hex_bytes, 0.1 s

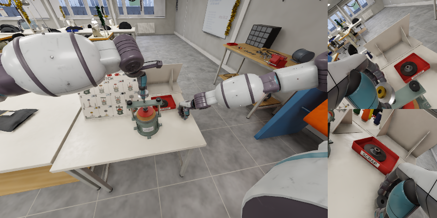R 147 608 582, -1 100 0, -37 -1 93, 32, tips 21 32 153, 33 84 154, 9 84 155. L -111 333 493, 0 100 1, 17 1 -99, 49, tips 21 -23 153, 34 -92 154, 9 -92 154. Camera 631, 0 68 73, 100 0 0

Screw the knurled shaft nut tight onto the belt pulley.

7FF800800800800800E5080C8737DF7FB7C17ED8007C37EB8017FF800800800800B70800800800800800800800800800
